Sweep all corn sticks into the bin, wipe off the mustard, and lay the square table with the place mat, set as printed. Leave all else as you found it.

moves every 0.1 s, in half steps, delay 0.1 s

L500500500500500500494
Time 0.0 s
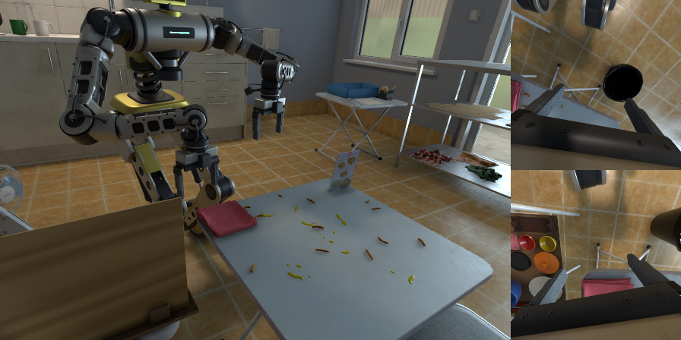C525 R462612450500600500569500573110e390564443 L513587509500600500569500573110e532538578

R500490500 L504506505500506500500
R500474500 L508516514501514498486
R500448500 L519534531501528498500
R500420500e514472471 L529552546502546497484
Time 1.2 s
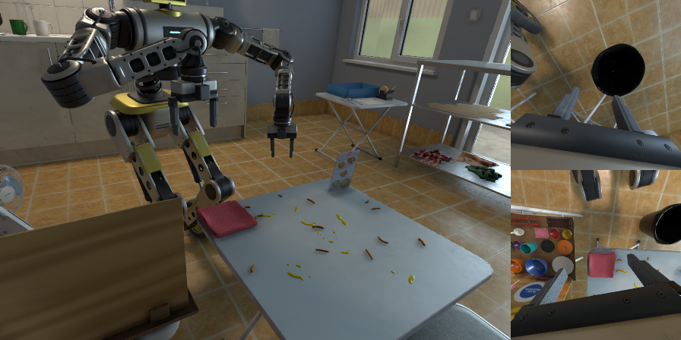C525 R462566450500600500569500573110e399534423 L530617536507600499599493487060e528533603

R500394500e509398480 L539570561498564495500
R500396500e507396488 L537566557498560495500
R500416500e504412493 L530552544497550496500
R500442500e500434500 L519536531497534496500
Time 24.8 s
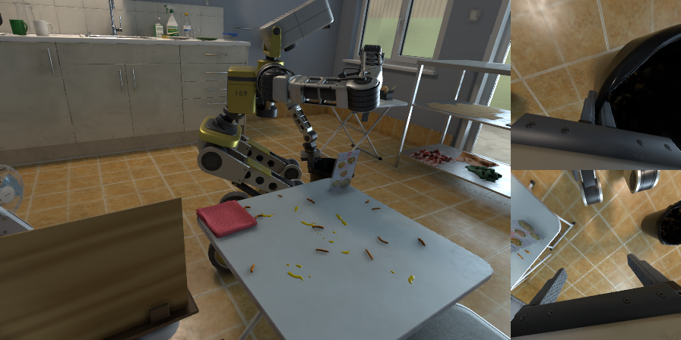C525 R599573532500600500501500600110e576540468 L589690661512599500599488498006e543580686

B510500489
B510500490
B511500490
B511499489
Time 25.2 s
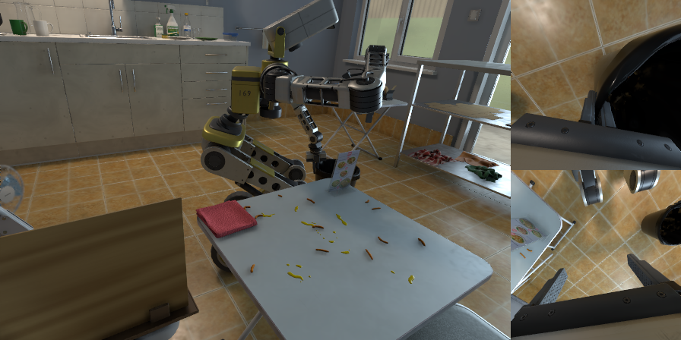C525 R602573529500600500504500600110e577540465 L596690659512599499599488495006e551580684

B511499489
B511500489
B511500489
B511500489
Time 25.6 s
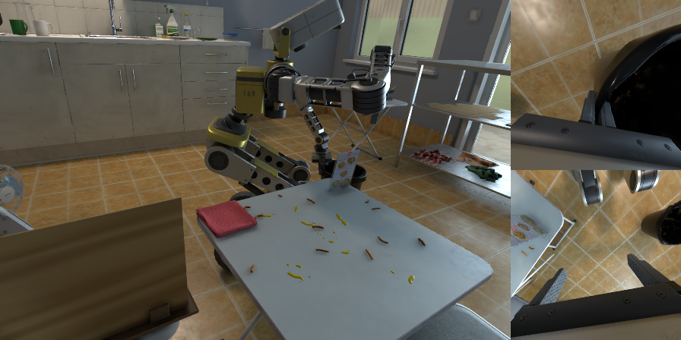C525 R606573526500600500508500600110e579540463 L604690655512599499599488491006e560580683

B511500489
B510500490
B510500490
B510500490
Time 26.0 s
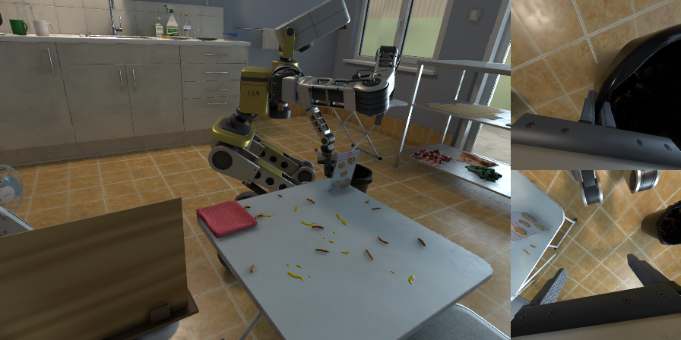C525 R609573522500600500511500599110e580540460 L611690652512599499599488488006e568580681

B510500490
B509500491
B508500492
B508500492
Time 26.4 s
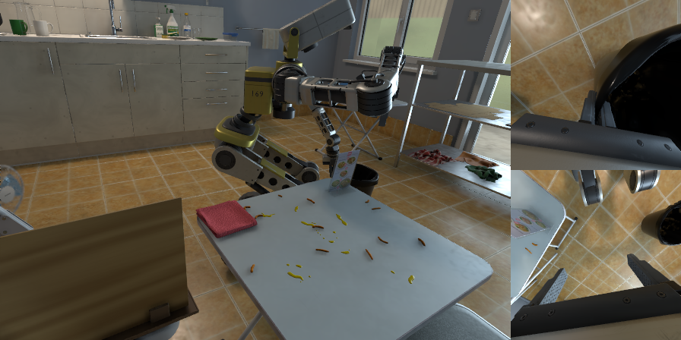C525 R612573519500600500514500599110e581540458 L618690649512599498598488485006e576580679

B508500492
B507500493
B506500494
B506500494
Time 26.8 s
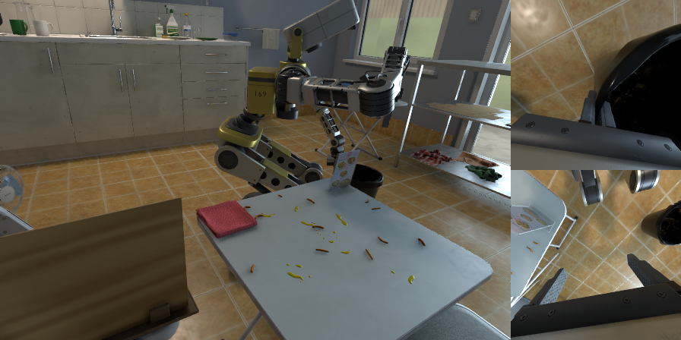C525 R614573517500600500516500599110e581540456 L623690646512599498598488483006e581580677

B506500495
B505500496
B503500496
B503500496
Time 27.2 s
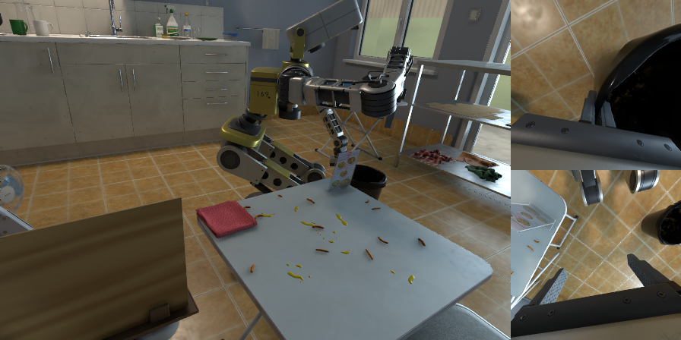C525 R616573515500600500518500598110e582540455 L627690644512599498598488481006e585580676

L502498501
B502500499
hold
hold
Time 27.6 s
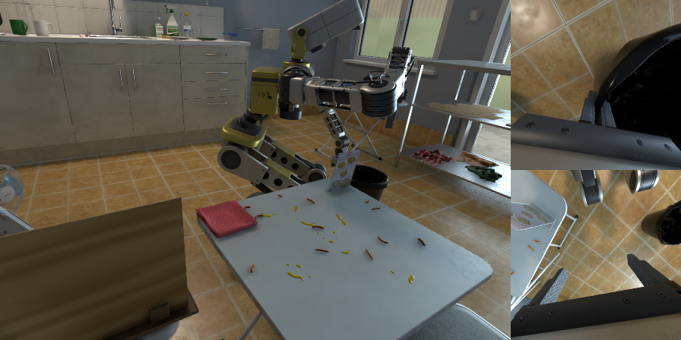C525 R616573514500600500518500598110e582541455 L628690643512599498597488481006e587580675

B500500498
B500500497
B500500496
B500500495
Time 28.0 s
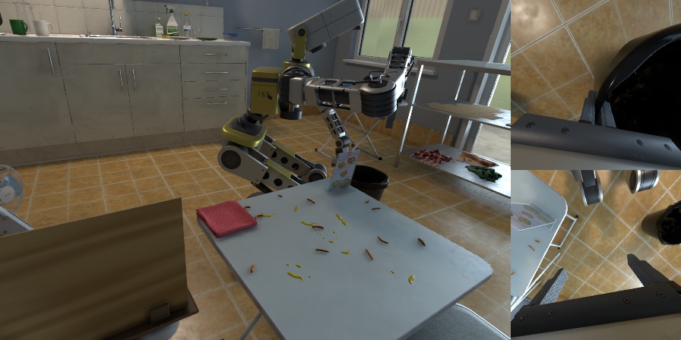C525 R616573514500600500519500598110e582540454 L629690643512599498597488480006e588580675

B500500493
B500500492
B500500491
B500500489
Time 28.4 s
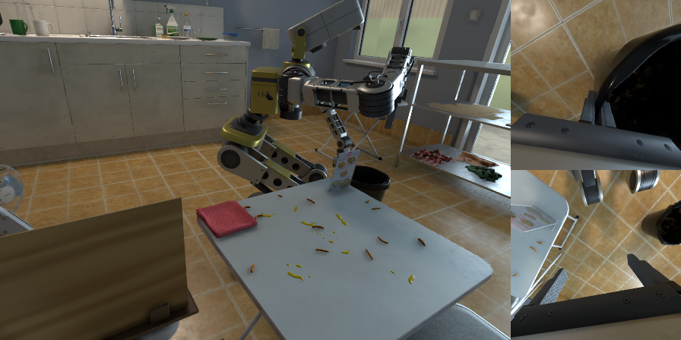C525 R615573512500600500520500598110e580540453 L630690641512599497597488479006e590580674

B500500488
B500500487
B500500487
B500500486
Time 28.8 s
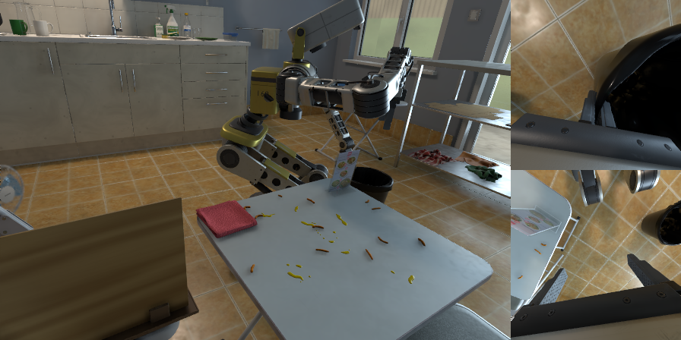C525 R613573509500600500524500597110e576540452 L633690637512599497596488475006e594580671

B500500485
B500500484
B500500483
B500500483
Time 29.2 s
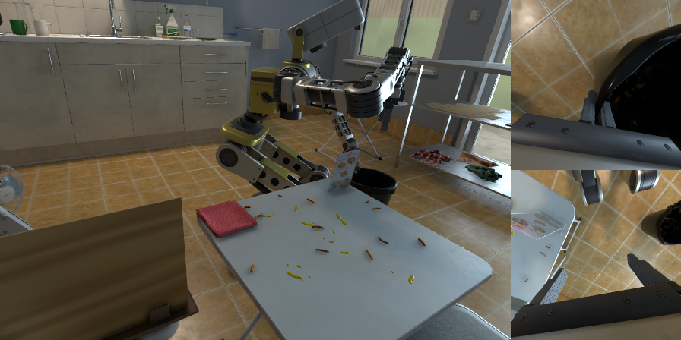C525 R610573505500600500528500596110e570540450 L636690633512599496595488471006e598580668

B500500483
B500500483
B500500482
B500500482
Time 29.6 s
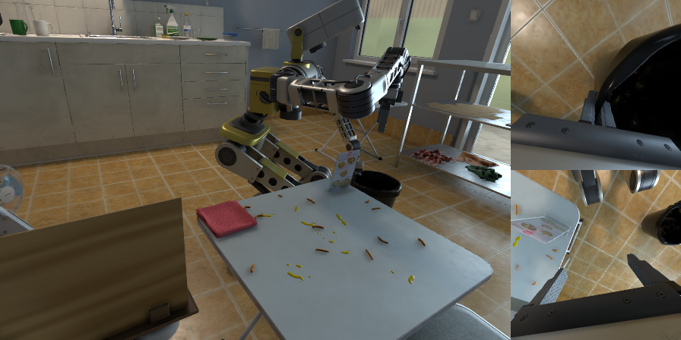C525 R607573501500600500533500594110e564541448 L639690627511599496593488466006e604580665

B500500482
B500500482
B500500483
B500500483
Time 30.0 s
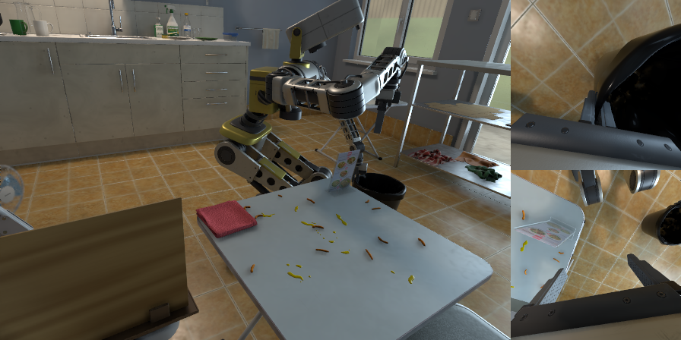C525 R603573497500600500539500592110e558541446 L642690621511599495591488461006e609580661

B500500484
B500500484
B500500485
B500500486
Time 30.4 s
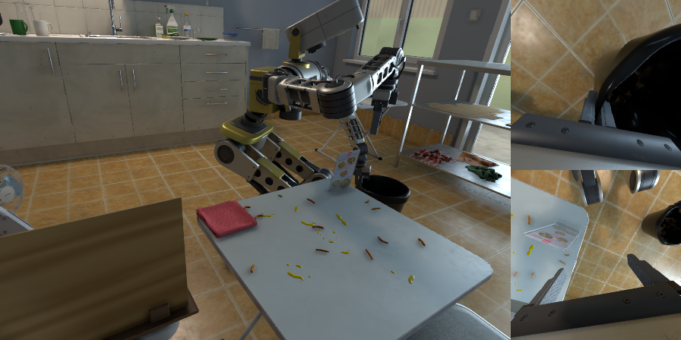C525 R600573494500600500543500590110e552541445 L645690615511599495589488456006e613580657

B500500487
B500500488
B500500488
B500500489
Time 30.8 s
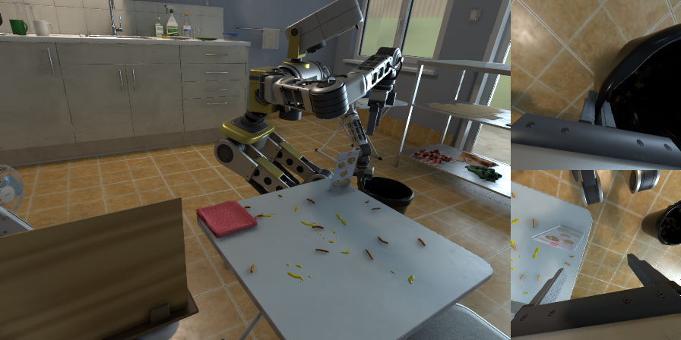C525 R597573491500600500547500588110e547541444 L647690611511599494587488453006e617580653

B500500491
B500500493
B500500494
B500500495
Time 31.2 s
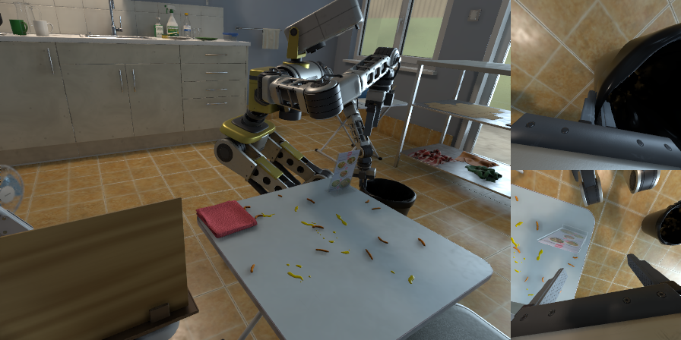C525 R595573489500600500549500587110e543541444 L648690607511599494586488450006e619580651

B500500496
hold
B500500499
hold
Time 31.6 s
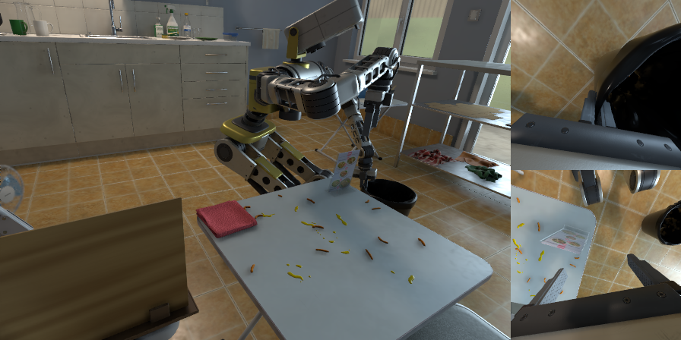C525 R594573488500600500550500586110e542540444 L648690606511599494585488449006e620580650

hold
L500498500
hold
hold
hold
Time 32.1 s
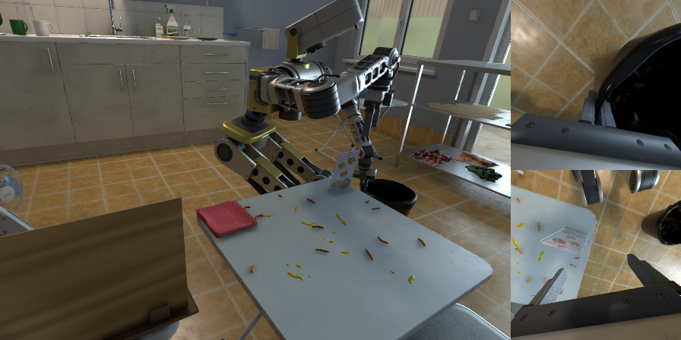C525 R594573488500600500550500586110e542540444 L648690606511599494585488449006e620580650

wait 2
L500496496
L498492492499502497500
L494486483499506497500
L490480476498508499500
L487476470498510499500
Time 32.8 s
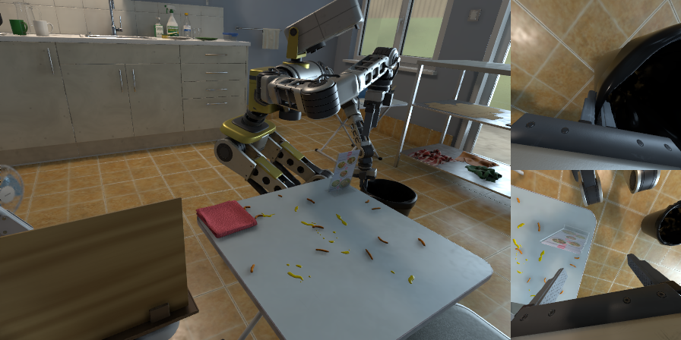C525 R594573488500600500550500586110e542540444 L647689604511599494584488447006e621580650

L483472461497514496500
L477466451497516496500
L475460442498518499500
L471456433498520499500
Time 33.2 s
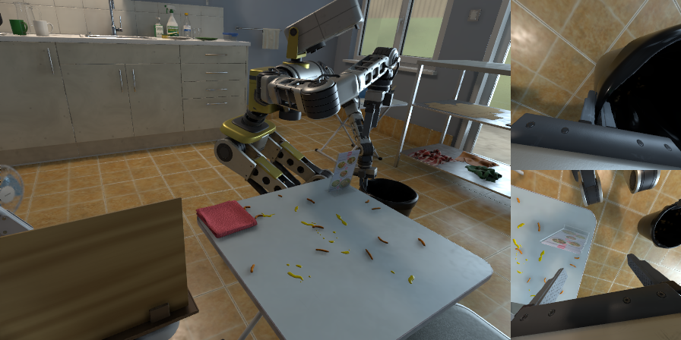C525 R594573488500600500550500586110e542540444 L643683596510599492579487440006e621579649

L467454427499522497500
L468452422499524497500
L469454421498524499500
L467456420497524498500
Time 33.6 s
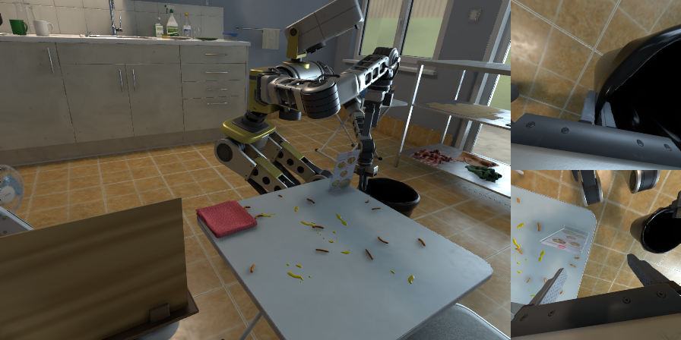C525 R594573488500600500550500586110e542540444 L637675583509599492570488429006e624580645

L467458420497524498500
L469460416498524499500e521510441
L470460414498524499500
L470462414498524499500
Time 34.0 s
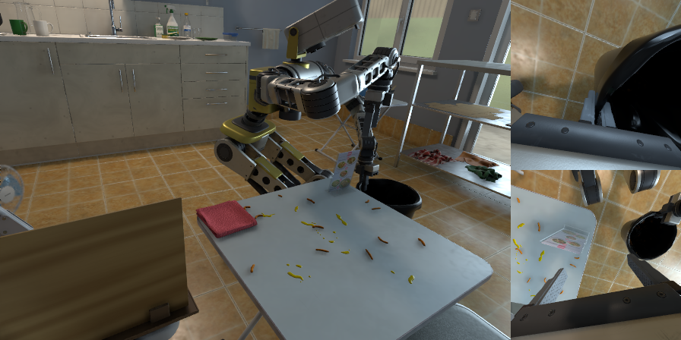C525 R594573488500600500550500586110e542540444 L630665563507599490554488417006e628582635

L470466414497524498500
L471468413497524498500
L471470413497524498500
L472474411497524498500
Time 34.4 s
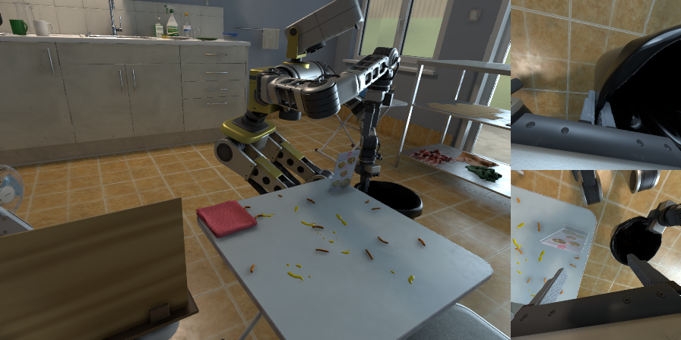C525 R594573488500600500550500586110e542540444 L623658544505599489538488408006e631584619

L473476412498522499500
L474480419497520501500
L477484426496518500500
L480488436497516498500
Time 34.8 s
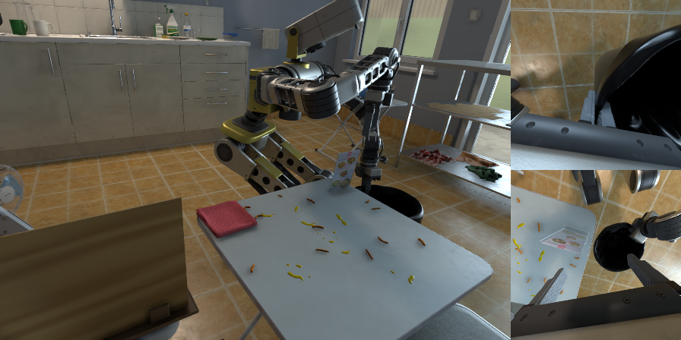C525 R594573488500600500550500586110e542540444 L617653526503599488522488403006e631585601

L485490446497514498500
L488494456498512499500
L491496467497510501500
L495496476
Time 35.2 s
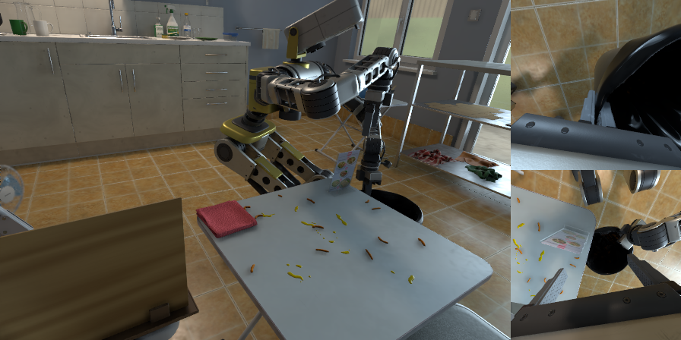C525 R594573488500600500550500586110e542540444 L614652515502599488512488402006e629585589

L497496485497502498500
L498496492497502498500
hold
L502498501497500501500
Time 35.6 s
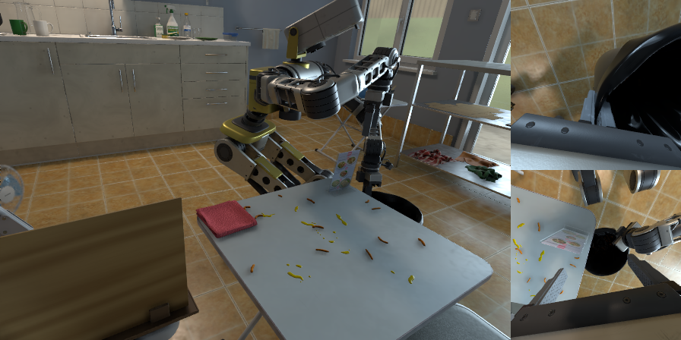C525 R594573488500600500550500586110e542540444 L612651510502599488508488401006e628585586

hold
hold
hold
hold
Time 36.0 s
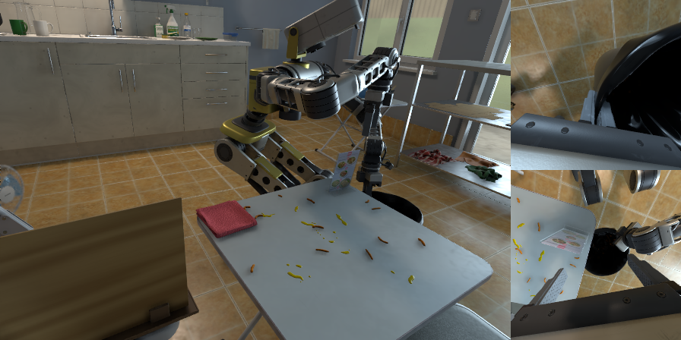C525 R594573488500600500550500586110e542540444 L613651510501599488508488401006e628585586

hold
R496502495498492495484e485494494
R489504491499482490460e466488488
R481508485498468483471e445494483
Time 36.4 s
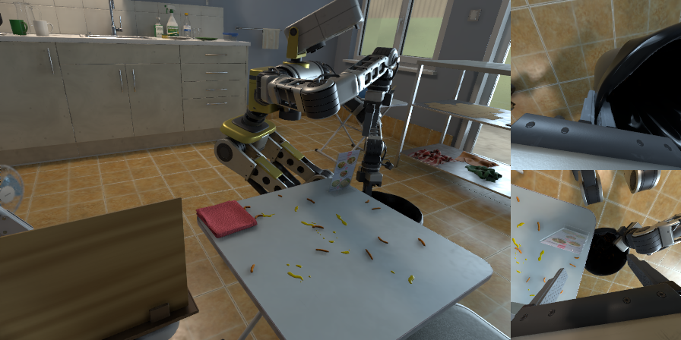C525 R593573488501600500548500588096e540540443 L613651510501599488508488401006e628585587

R475510479498454476471 Le505496498
R472510475499446470500
R470512476502444467500
R466512479506442469500
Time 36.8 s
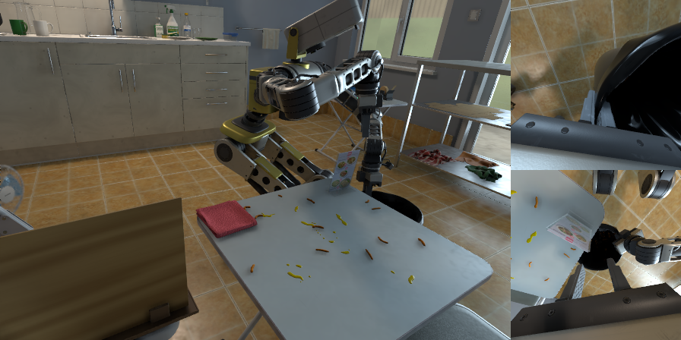C525 R589574484516599501524496597041e525541439 L613651510501599488508488401006e629584586

R465510481509442471500
R469510482511444472500
R470508483512448475500
R476506489510460483500
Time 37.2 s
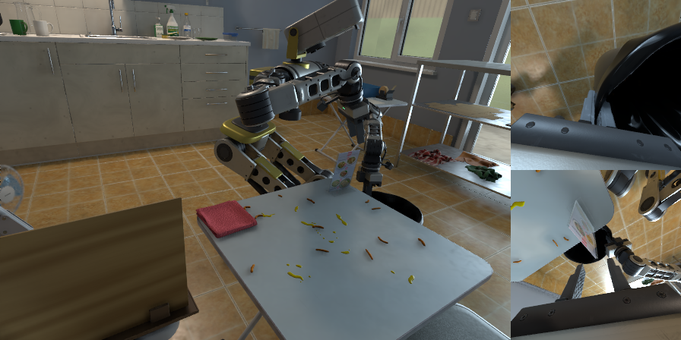C525 R582577480535592517480490597041e498546439 L613651510501599488508488401006e629584586

R483504493507474488500
hold
R498500499501496498500
hold
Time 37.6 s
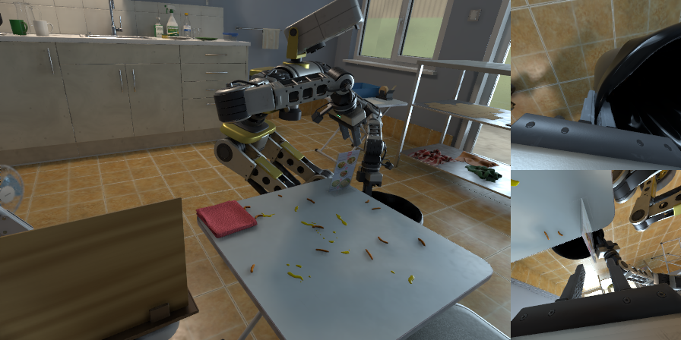C525 R578578478540586532454488588041e487546443 L613651510501599488508488401006e629584586

hold
hold
R500514500499498502500
R500532500
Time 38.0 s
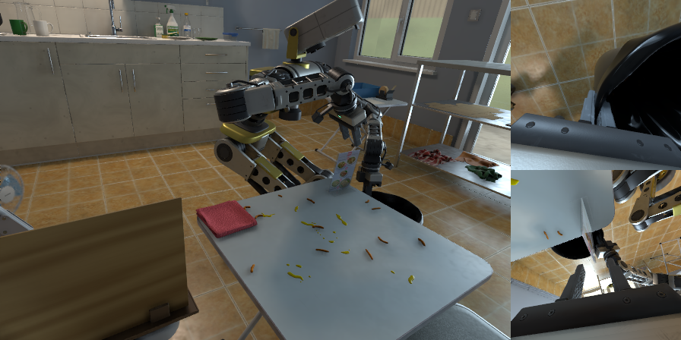C525 R578578478540586533454488588041e487546442 L613651510501599488508488401006e629584586

R499554502500498500500
R498566503500498500500
R498556503
R498536503
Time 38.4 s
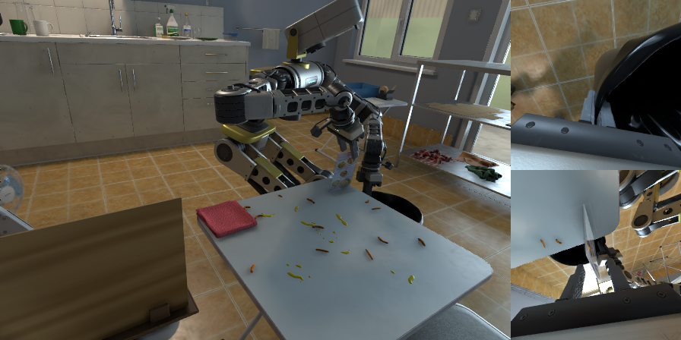C525 R578590478538586534452487587041e486547443 L613651510501599488508488401006e629584586

R499518502
hold
R500500500
R500500500500500500460
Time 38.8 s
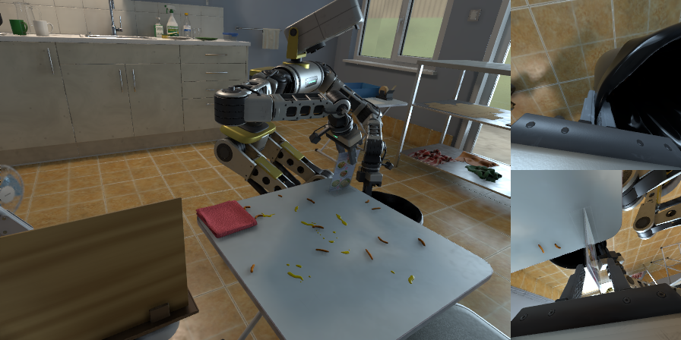C525 R577594478538586534452488587041e486548443 L613651510501599488508488401006e629584586

hold
hold
hold
R500496500
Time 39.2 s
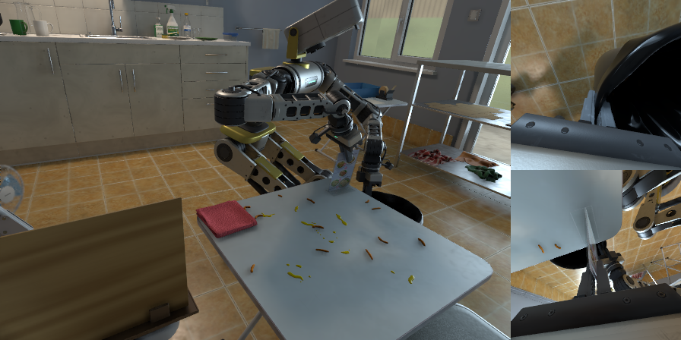C525 R577594478538586534452487587005e486548443 L613651510501599488508488401006e629584586

R500484500
R500470500
R500464500
R500466500
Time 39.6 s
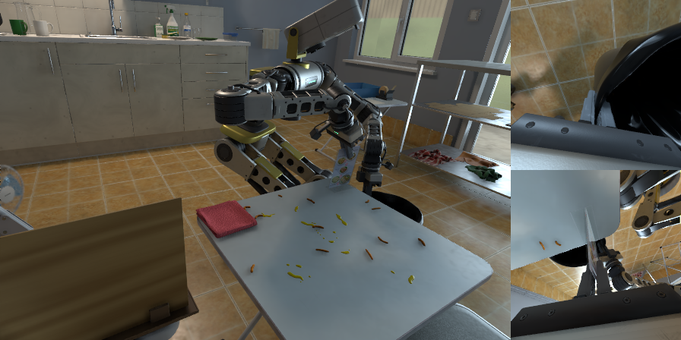C525 R577591478538586533452488587005e486547443 L613651510501599488508488401006e629584586

R500480500
hold
hold
hold
R497500485500506500500
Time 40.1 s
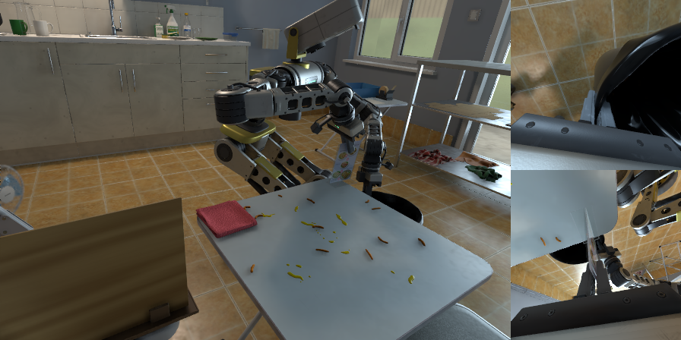C525 R577586478538586534452487587005e487547443 L613651510501599488508488401006e629584586

R495500463500514500500
R493498430500526500500
R492500404500536500500
R488500386498544499500
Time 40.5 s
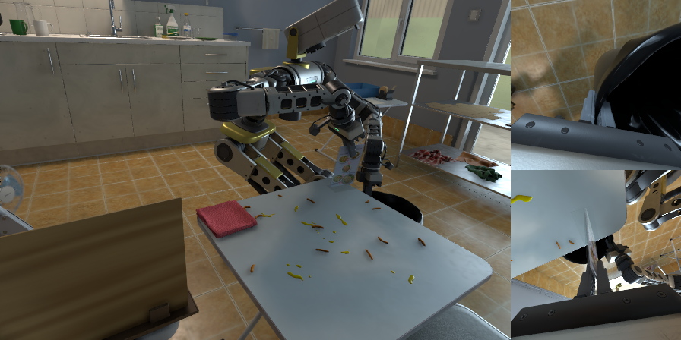C525 R576586467543586528465487593005e482546444 L613651510501599488508488401006e629584586

R488500379498546499500
R488500374500548500500
R486500373500548500500
R485500375498546499500
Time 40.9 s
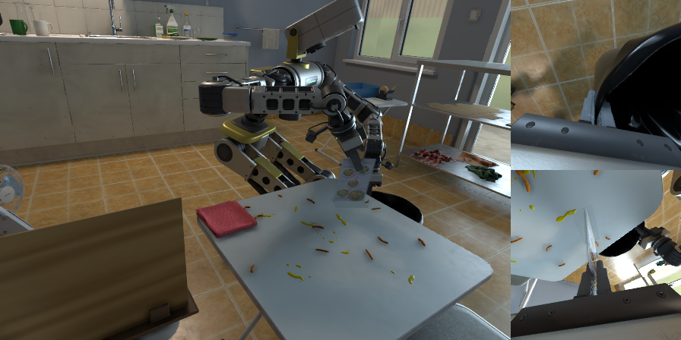C525 R574587441550586512499487599005e476543448 L613651510501599488508488401006e629584586

R485500375497546501500
R485500375499548502500
R485500375500548500500
R485500375498548499500
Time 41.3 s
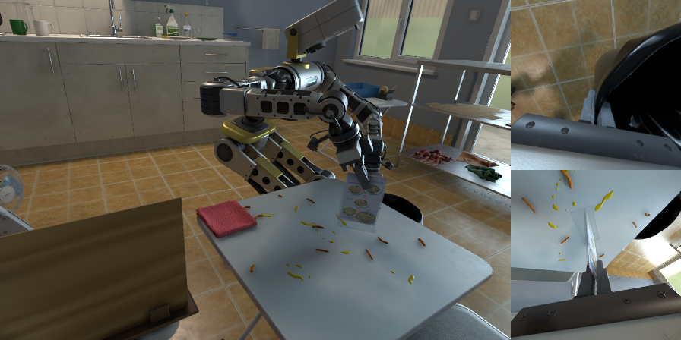C525 R571587413550586494533488594005e477543447 L613651510501599488508488401006e629584586

R484500377498548499500
R484500377500546500500
R484500377500546500500e552512476
R484500377498548499500e558510478
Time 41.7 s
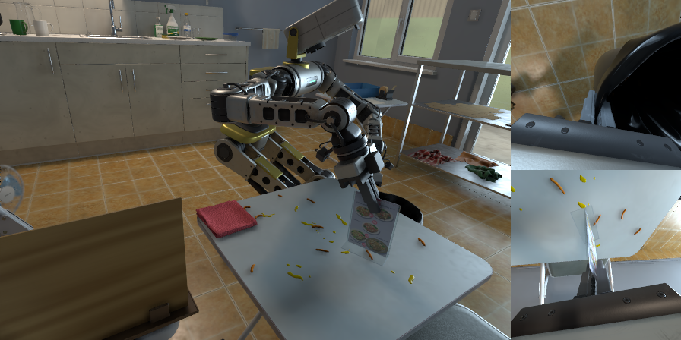C525 R567587386545586477563487576005e484546444 L613651510501599488508488401006e629584586

R483500378497546501500e570508477
R486500394499540502500
R490498415497534501500
R495512447498522499500
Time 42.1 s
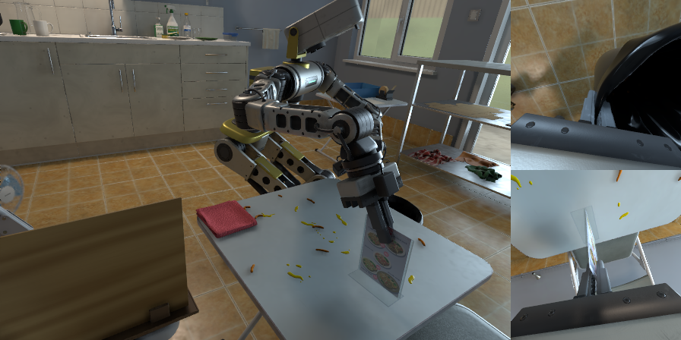C525 R563587362535586464584488553005e498548439 L613651510501599488508488401006e629584586

R499526477498510499500
R501528494
R503524499500500500531
R502514501
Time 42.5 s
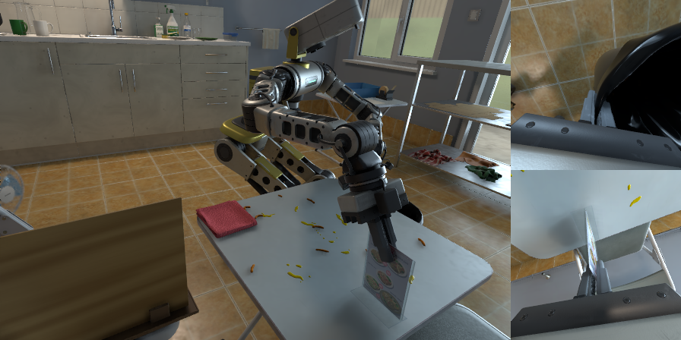C525 R563592357533586460588488546005e504550438 L613651510501599488508488401006e629584586

hold
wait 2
R500500500
hold
hold
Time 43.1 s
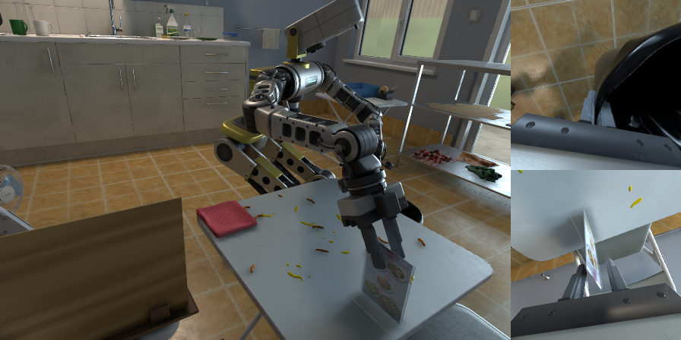C525 R563594357533586461588488546036e505551438 L613651510501599488508488401006e629584586

R498482499
R497464498
R494450499
R490448501499500502507
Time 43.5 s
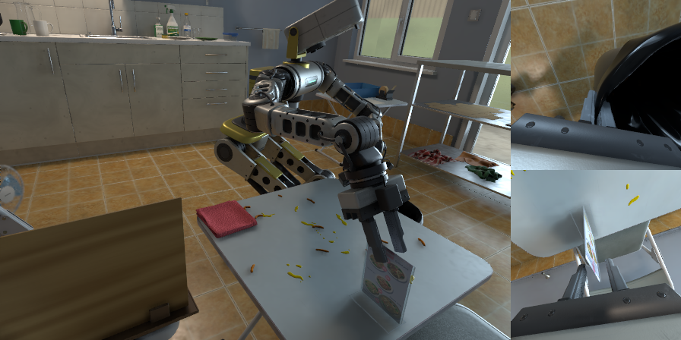C525 R562590357533586461588487546036e505549438 L613651510501599488508488401006e629584586

R475470516503498504500
R460498535507498504519
R437520559510496508500
R420528577513494510512
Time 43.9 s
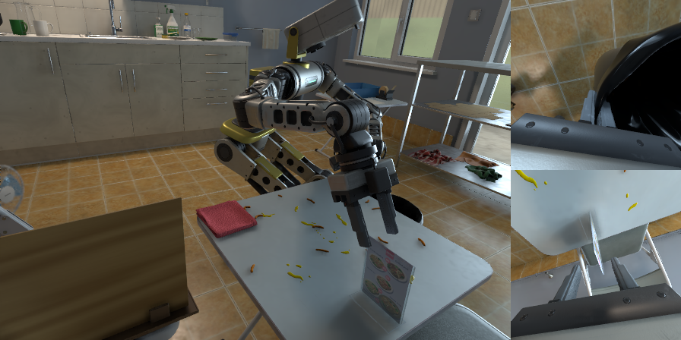C525 R556584362531588464588488547055e499548439 L613651510501599488508488401006e629584586

R408532586515494511500
R407534588516494513512
R408534591516494513500e411474549
R408534591516494513505e419478555
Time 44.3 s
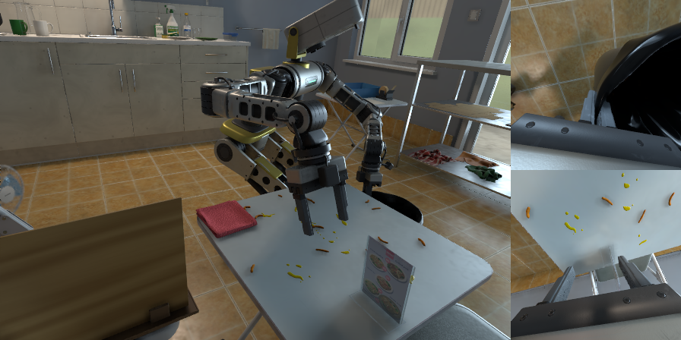C525 R539590377525593472587491549079e477544447 L613651510501599488508488401006e629584586

R406534590516494513500
R406532590516492513500
R406532590516492513500
R406532587516492513500
